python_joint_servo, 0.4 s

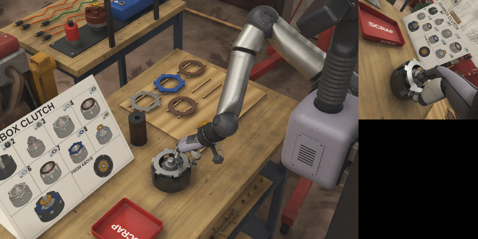R joints 123 -1 58 122 57 55 -67, 365 139 919, 4 -2 -100, 90 43 3, 18, tips 13 25 104, 19 56 105, 5 55 105, -8 36 47. Torso joints 773. Base. Camera -187 890 1938, 45 -59 -67, -79 -61 0
arm.servo_j([2.139, -0.016, 1.010, 2.133, 1.002, 0.963, -1.175])
arm.gripper.move(0.018)
arm.move_thumb(0.013, 0.025, 0.104)
arm.move_index(0.019, 0.056, 0.105)
arm.move_middle(0.005, 0.055, 0.105)
arm.move_ring(-0.008, 0.036, 0.047)
torso.move(0.773)
base.move(0.000, 0.000, 0.000)

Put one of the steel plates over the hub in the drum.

arm.servo_j([2.127, -0.023, 1.000, 2.131, 0.984, 0.966, -1.161])
arm.gripper.move(0.003)
arm.move_thumb(0.015, 0.038, 0.100)
arm.move_index(0.019, 0.050, 0.103)
arm.move_middle(0.004, 0.047, 0.102)
